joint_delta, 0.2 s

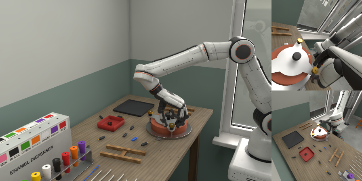R joints -26 22 89 -55 135 122, 471 158 86, 0 0 -100, -83 -56 0, 37, tips 22 37 176, 33 95 178, 9 96 178, -14 57 93, -31 56 81. Torso joints 353. Base. Camera 41 1217 648, 48 -81 -33, -86 -51 -1

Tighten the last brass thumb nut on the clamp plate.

R500500500500500500499t500500500i500501500m500500500r500500501l500500504 B500500500
